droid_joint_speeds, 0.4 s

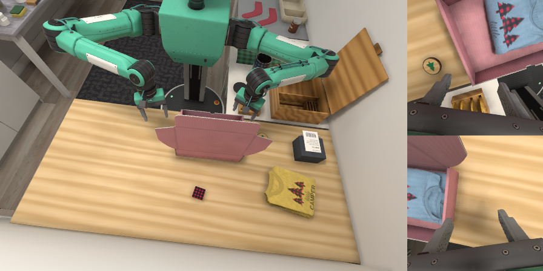R joints 108 37 -95 108 -83 80 52, 580 -92 186, 21 14 -97, 34 -94 -6, 77. L joints 107 59 -91 117 104 -98 30, 501 288 180, -1 0 -100, -48 -88 1, 80. Torso joints 512. Base. Camera 1007 113 888, -46 1 -89, -11 99 7

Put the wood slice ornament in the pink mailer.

[0.00, 0.00, 0.00, 0.00, 0.00, 0.00, 0.00, 0.30, -0.10, 0.18, 0.02, -0.05, -0.12, -0.01, -0.84, 0.24, 0.000, 0.000, 0.000, 0.000]
